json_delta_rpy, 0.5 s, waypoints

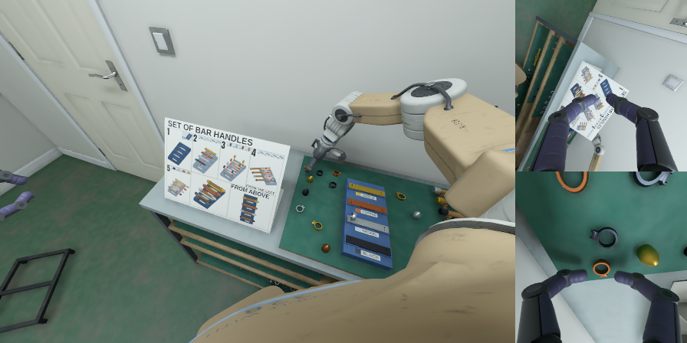R 479 -469 829, 19 12 -97, -54 84 0, 36, tips 0 -26 131, 0 26 131. L 463 272 1130, 55 -51 -67, 77 0 64, 14, tips 0 16 146, 0 -15 147. Base. Head -26 49. Camera 89 -34 1412, 59 -29 -75, -44 -90 0

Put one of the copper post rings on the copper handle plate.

{"right": {"position": {"x": 0.8, "y": 1.7, "z": -11.5}, "rotation": {"roll": 0.0, "pitch": 0.0, "yaw": 1.0}, "thumb": {"thumb_x": 0.0, "thumb_y": 0.6, "thumb_z": 0.2}, "index": {"index_x": 0.0, "index_y": -0.2, "index_z": 0.0}}, "left": {"position": {"x": -0.1, "y": -0.8, "z": 0.2}, "rotation": {"roll": 0.5, "pitch": 0.0, "yaw": -0.1}, "grip": 0.10, "thumb": {"thumb_x": 0.0, "thumb_y": -0.9, "thumb_z": -0.1}, "index": {"index_x": 0.0, "index_y": 0.3, "index_z": 0.2}}}
